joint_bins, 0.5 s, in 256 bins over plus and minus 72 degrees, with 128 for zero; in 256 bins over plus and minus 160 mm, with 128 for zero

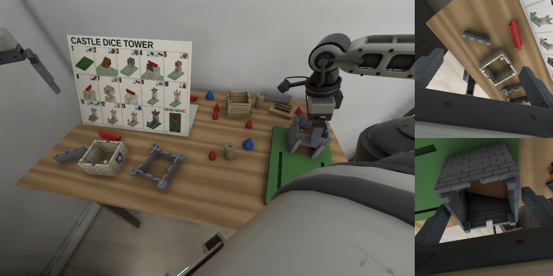R joints 64 111 -73 126 -93 94 -21, 201 -486 96, -23 -17 -96, 59 -81 0, 104. L joints 108 7 -108 35 113 -96 27, 599 131 220, 0 0 -100, 0 -100 0, 110. Torso joints 354. Base. Head -34 49. Camera 105 -44 424, 55 -37 -75, -56 -83 0

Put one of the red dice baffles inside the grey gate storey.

130 129 137 128 134 137 127 240 128 128 128 128 128 128 128 255 128 128 128 128 128 128
